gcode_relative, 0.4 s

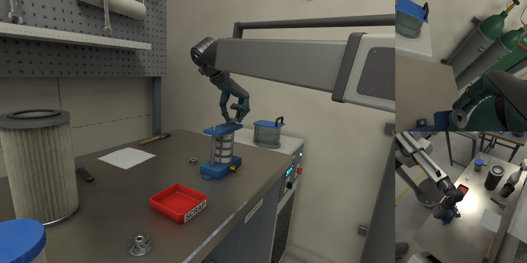R 739 -301 165, 0 0 -100, -56 -83 0, 21, tips 15 30 121, 23 64 123, 7 66 123, -8 31 76, -18 31 68. Base. Camera 330 340 319, 64 -72 -26, -74 -67 4

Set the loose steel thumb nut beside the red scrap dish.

G91 G1 X-1.3 Y0.9 Z-0.3 A0.2 B-0.4 C41.4 S5.1
M100 (thumb) -1.1 -1.9 0.5
M100 (middle) -0.7 1.3 0.3
M100 (ring) 0.3 -1.4 -4.1
M100 (little) 0.3 -1.1 -4.7
